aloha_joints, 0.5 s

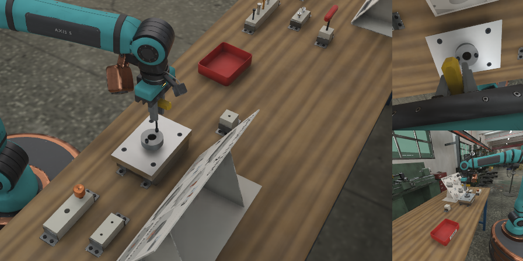R joints -43 -6 101 0 84 -161, 456 365 153, 0 0 -100, 41 -91 0, 17. Camera 1228 -81 1041, -55 41 -73, 58 82 2
[-0.747, -0.099, 1.767, -0.003, 1.472, -2.818, 0.16]

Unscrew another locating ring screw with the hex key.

[-0.750, -0.098, 1.756, -0.005, 1.487, -2.861, 0.01]
